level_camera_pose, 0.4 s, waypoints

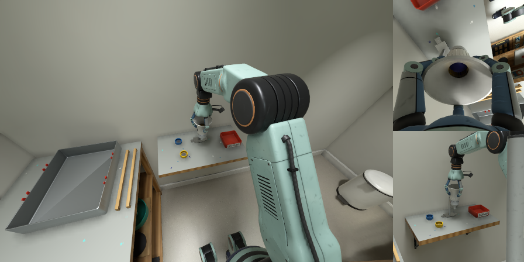R 32 472 536, 0 100 -1, -65 -1 -76, 51, tips 0 -33 146, 28 18 146, -29 16 146. Camera 658, 0 69 73, 100 0 0
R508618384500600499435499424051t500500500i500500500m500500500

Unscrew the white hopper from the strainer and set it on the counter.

R508618384501600500503500400036t500527488i467480481m533481482
